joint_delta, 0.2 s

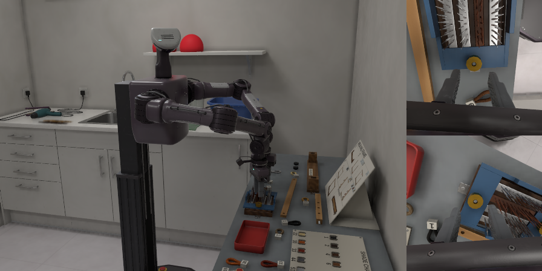R joints 86 8 -107 79 -72 -1 134, 473 6 108, 0 0 -100, -48 88 0, 41. L joints 90 38 -112 97 -68 -3 -130, 473 175 108, 0 0 -100, -99 14 0, 42. Torso joints 760. Base. Camera 662 -1529 768, -26 93 -25, 96 27 -2

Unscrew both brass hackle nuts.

R470487482466529486514500 L459483500467522477466500 T499 B500500500
